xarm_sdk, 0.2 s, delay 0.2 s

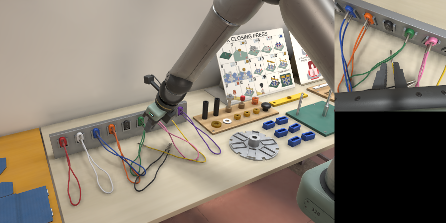R 345 -506 96, 23 -45 -86, -88 -47 0, 12. Camera 663 232 606, -40 -77 -49, -89 46 0
arm.set_servo_cartesian([345.3, -506.2, 96.4, 179.7, -30.2, -62.0])
arm.set_gripper_position(96)

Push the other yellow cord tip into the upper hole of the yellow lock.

arm.set_servo_cartesian([341.6, -504.9, 94.5, 179.8, -30.0, -62.1])
